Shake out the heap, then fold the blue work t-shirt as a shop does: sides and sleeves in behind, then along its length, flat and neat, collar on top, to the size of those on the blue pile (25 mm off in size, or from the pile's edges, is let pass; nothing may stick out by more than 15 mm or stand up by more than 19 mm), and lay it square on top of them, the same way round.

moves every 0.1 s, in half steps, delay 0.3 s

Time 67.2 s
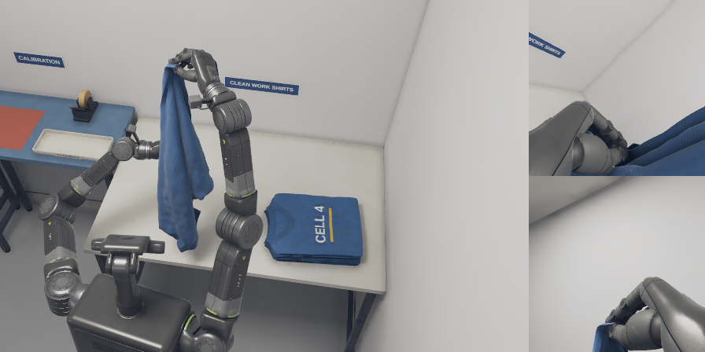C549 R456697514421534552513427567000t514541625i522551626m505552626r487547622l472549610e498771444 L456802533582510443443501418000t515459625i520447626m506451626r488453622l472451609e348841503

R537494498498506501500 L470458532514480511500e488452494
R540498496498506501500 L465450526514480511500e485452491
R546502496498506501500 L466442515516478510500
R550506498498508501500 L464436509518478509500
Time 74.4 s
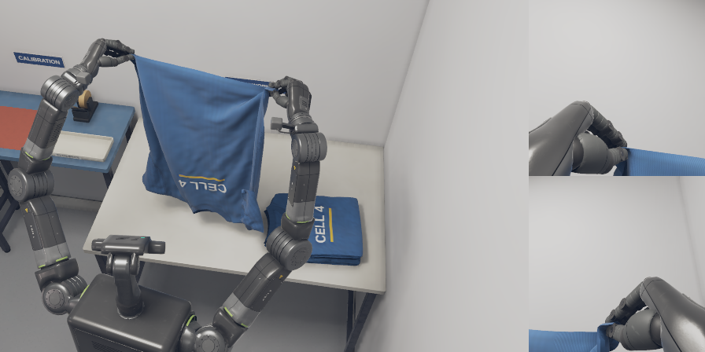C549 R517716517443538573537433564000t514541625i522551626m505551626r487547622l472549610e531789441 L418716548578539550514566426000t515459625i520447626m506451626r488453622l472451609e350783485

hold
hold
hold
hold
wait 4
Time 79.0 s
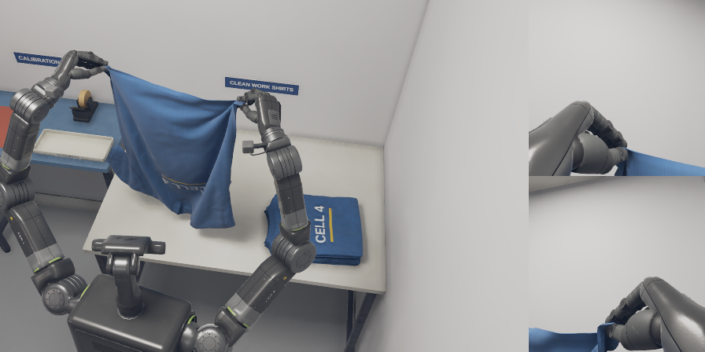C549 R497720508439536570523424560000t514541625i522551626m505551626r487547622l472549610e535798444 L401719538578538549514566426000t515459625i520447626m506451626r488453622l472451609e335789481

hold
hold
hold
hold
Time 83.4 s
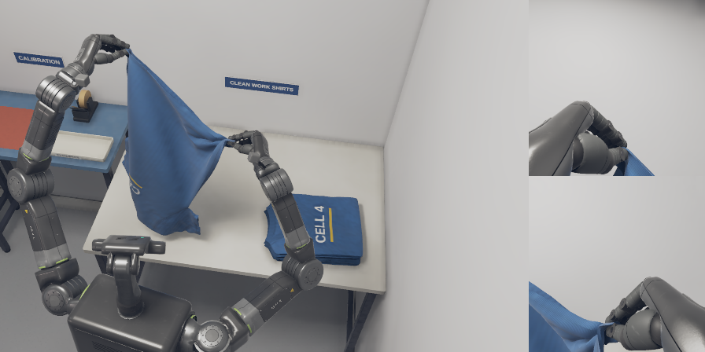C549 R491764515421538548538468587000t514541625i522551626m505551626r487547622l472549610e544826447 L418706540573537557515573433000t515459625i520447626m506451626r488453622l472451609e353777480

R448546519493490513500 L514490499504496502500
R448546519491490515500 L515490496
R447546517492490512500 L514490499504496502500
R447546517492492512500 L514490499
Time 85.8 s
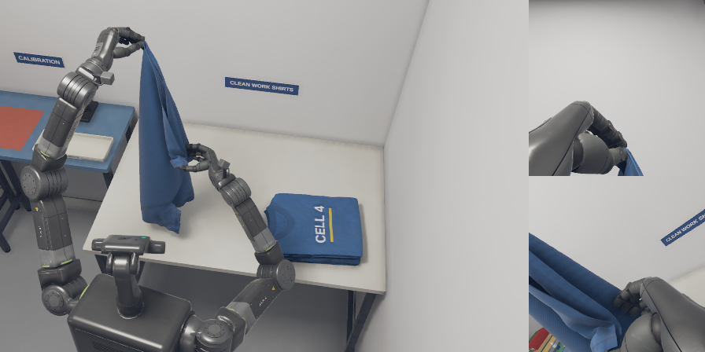C549 R452800530403514522522499598060t515509624i521584625m504584626r488585621l473587609e526856458 L428701542566537565516578440000t515459625i520447626m506451626r488453622l472451609e364771478

R550516485500500503500
R547516485501498504500
R546518486
R546518486500500503500
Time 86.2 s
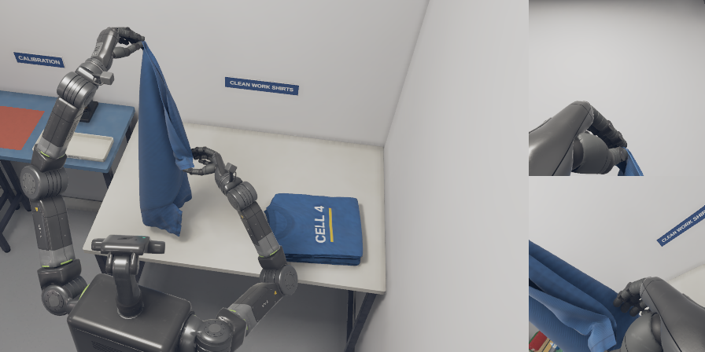C549 R456802529403513522522499598060t515509624i521584625m504584626r488585621l473587609e528859455 L428701542566537565516578440000t515459625i520447626m506451626r488453622l472451609e364771478

R546516486500500503500
R546516486500500503500
R541514487
R528510490501500502500
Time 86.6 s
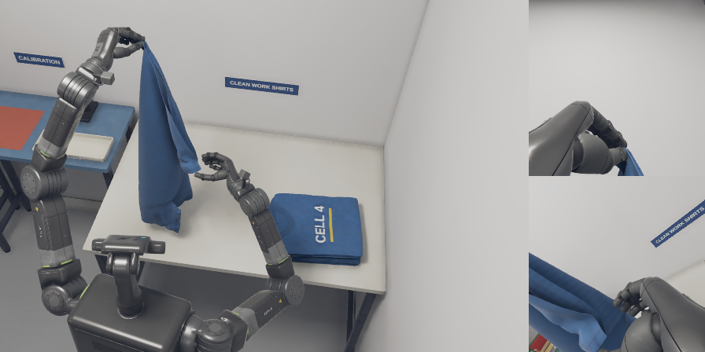C549 R467806526403510522522500598060t515509624i521584625m504584626r488585621l473587609e533863450 L428701542566537565516578440000t515459625i520447626m506451626r488453622l472451609e364771478

hold
hold
hold
R499498498
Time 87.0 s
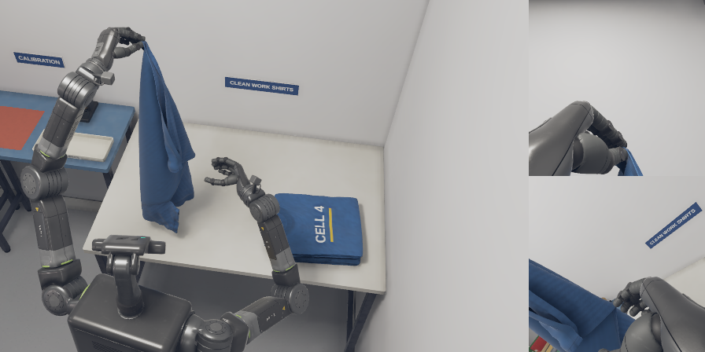C549 R473809524403509521522500598060t515509624i521584625m504584626r488585621l473587609e537866444 L428701542566537565515578440000t515459625i520447626m506451626r488453622l472451609e364771478

hold
R500498500 L500498497
R498498501 L499500498
R498498501
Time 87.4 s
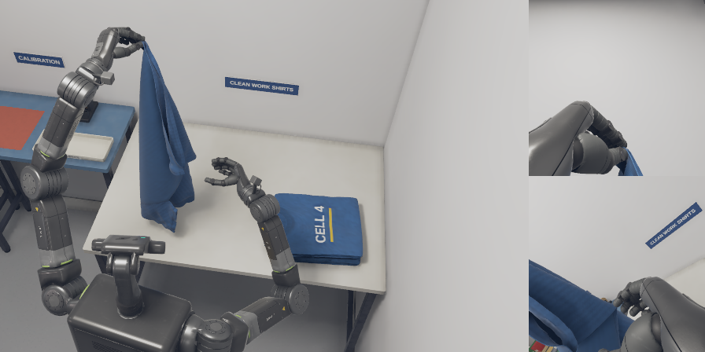C549 R473809524403509521521500598060t515509624i521584625m504584626r488585621l473587609e537866444 L428701542566537565516578440000t515459625i520447626m506451626r488453622l472451609e364771478

hold
hold
hold
hold
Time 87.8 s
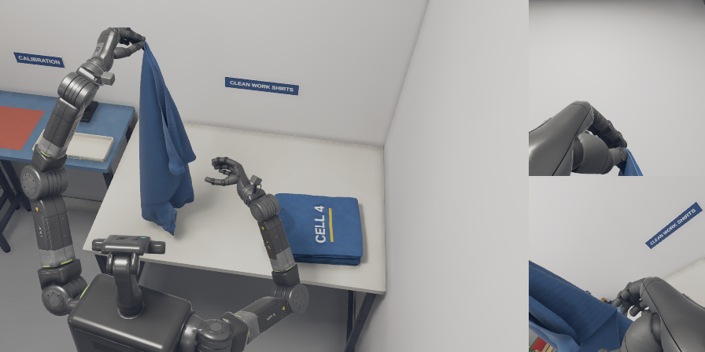C549 R473809525403509521521500598060t515509624i521584625m504584626r488585621l473587609e537866444 L428702542566537565515578440000t515459625i520447626m506451626r488453622l472451609e364772478

hold
hold
hold
hold
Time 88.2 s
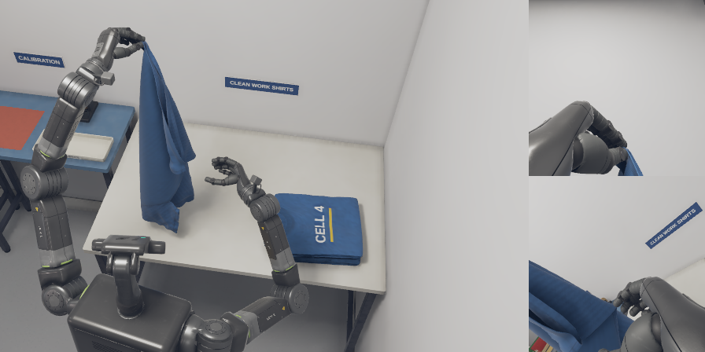C549 R473809525403509521521500598060t515509624i521584625m504584626r488585621l473587609e537866444 L428702542566537565516578440000t515459625i520447626m506451626r488453622l472451609e364772478

hold
hold
hold
hold
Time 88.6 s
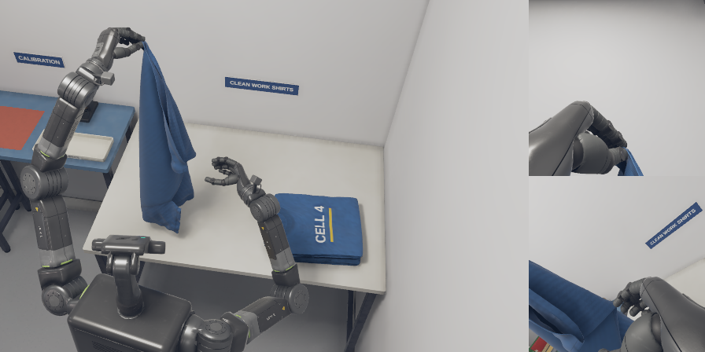C549 R473809525403509521521500598060t515509624i521584625m504584626r488585621l473587609e537866444 L428702542566537565516578440000t515459625i520447626m506451626r488453622l472451609e364772478

hold
hold
hold
hold
hold
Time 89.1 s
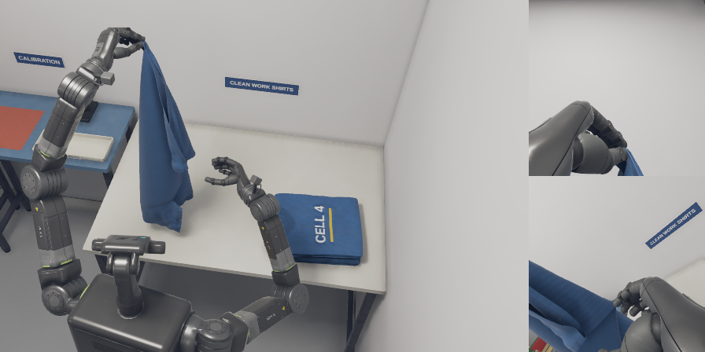C549 R473809525403509521521500598060t515509624i521584625m504584626r488585621l473587609e537866444 L428702542566537565516578440000t515459625i520447626m506451626r488453622l472451609e364772478

hold
hold
hold
hold
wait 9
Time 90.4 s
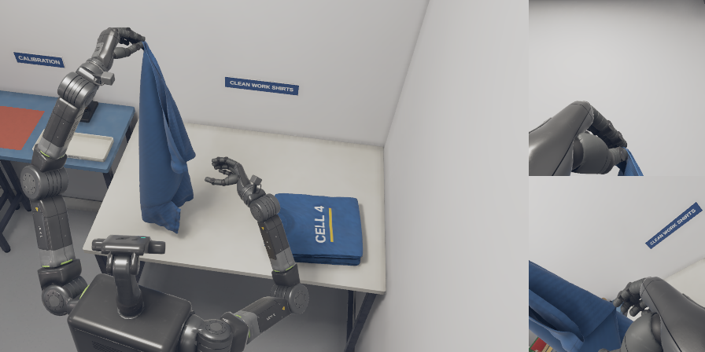C549 R473809525403509521521500598060t515509624i521584625m504584626r488585621l473587609e537866444 L428702542566537565516578440000t515459625i520447626m506451626r488453622l472451609e364772478

hold
hold
hold
hold
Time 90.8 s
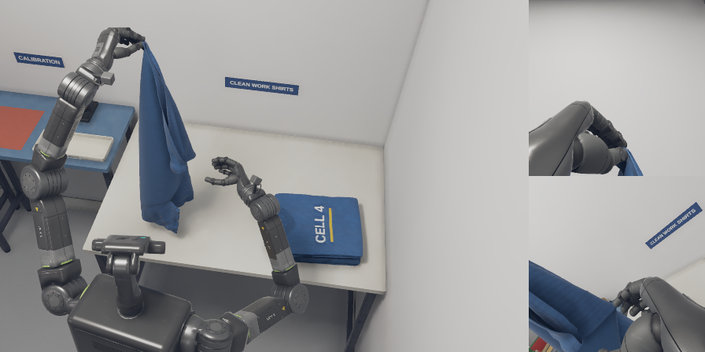C549 R473809525403509521521500598060t515509624i521584625m504584626r488585621l473587609e537866444 L428702542566537565516578440000t515459625i520447626m506451626r488453622l472451609e364772478

hold
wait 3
R486494499500494500500t500503500i500499500m500499499r500498500l500498500
R473492501500488500500t500504500i500497500m500497499r500497500l500497500
R463488502500482500500t500506500m500499500r500497500l500497500
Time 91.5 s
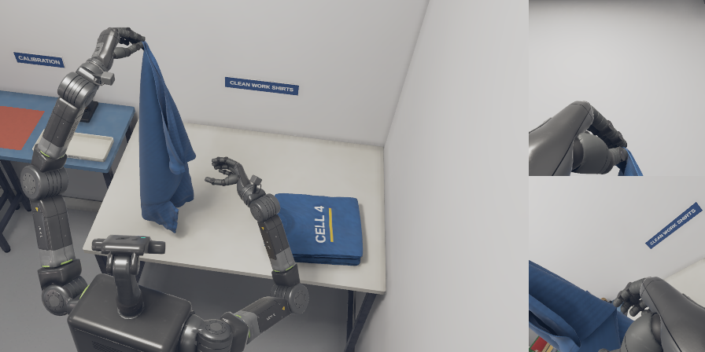C549 R473809525403509521521500598060t515509624i521584625m504584626r488585621l473587609e537866444 L428702542566537565516578440000t515459625i520447626m506451626r488453622l472451609e364772478

R463488505500482500500t500502500m500498500l500498500
R461488503500482500500t500503500i500498500m500499500r500497500l500498500
R464490503500484500500t500510499i500494500m500497500r500498500
R477492500500490500500t500501500i500499500m500500501
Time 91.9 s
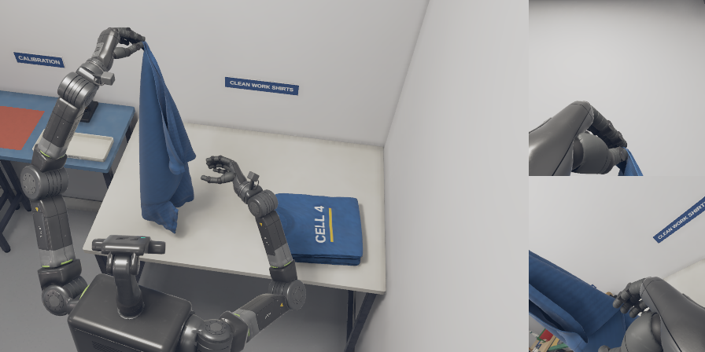C549 R469808525401509513513500599054t515513624i521582625m504582625r488582621l473584609e535865447 L428702542566537565516578440000t515459625i520447626m506451626r488453622l472451609e364772478

Rt500507499i500496500m500497500
Rt500495500i500501500m500499500
hold
hold
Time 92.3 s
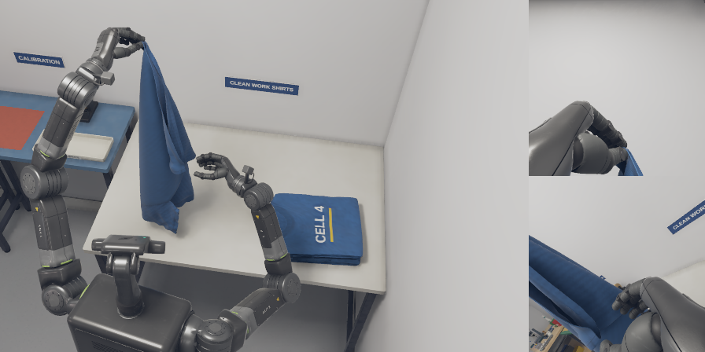C549 R463807526400509504504500600046t515518624i521578625m504581625r488580621l473582609e531863452 L428702542566537565516578440000t515459625i520447626m506451626r488453622l472451609e364772478

hold
hold
hold
hold
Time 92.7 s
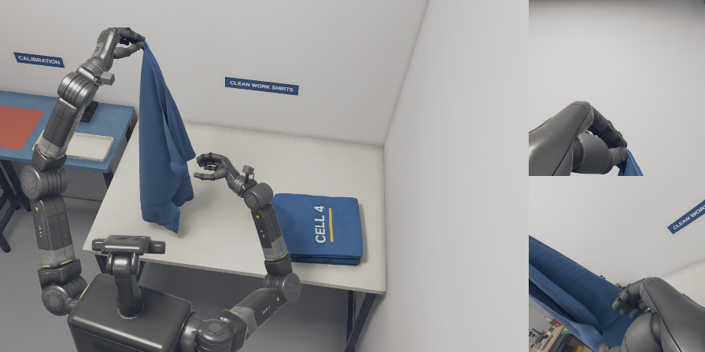C549 R463807526400509504504500600049t515515624i521579625m504579625r488580621l473582609e531863452 L428702542566537565516578440000t515459625i520447626m506451626r488453622l472451609e364772478

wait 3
R493496503498492501500t500501500r500499500l500499500
R485496510500484503500i500499500m500498500r500498500l500498500
R479496515501478504500t500505500i500498500m500499500r500498500
R479496515501476504500t500502500m500498500r500498500l500498500
R480496514500476503500t500504500r500498500
